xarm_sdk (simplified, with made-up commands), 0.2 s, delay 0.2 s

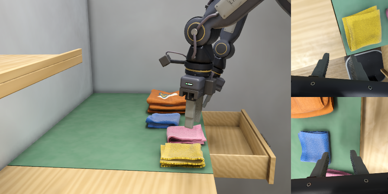R 497 -227 868, 41 1 -91, -91 -2 -41, 45. L 527 210 937, 8 -3 -100, -35 -94 0, 43. Base. Camera 545 964 1192, 13 -96 -25, -99 -13 -2
right.set_servo_cartesian([496.9, -226.7, 867.9, -155.7, 0.1, -88.4])
right.set_gripper_position(346)
left.set_servo_cartesian([526.8, 210.2, 937.4, 179.9, -4.9, -20.7])
left.set_gripper_position(333)
base.move(0.0, 0.0, 0.0)

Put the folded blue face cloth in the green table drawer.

right.set_servo_cartesian([560.7, -204.6, 860.9, -163.8, 0.0, -87.8])
left.set_servo_cartesian([526.9, 210.4, 937.4, 179.8, -5.0, -20.7])
base.move(-0.1, 0.1, 0.0)
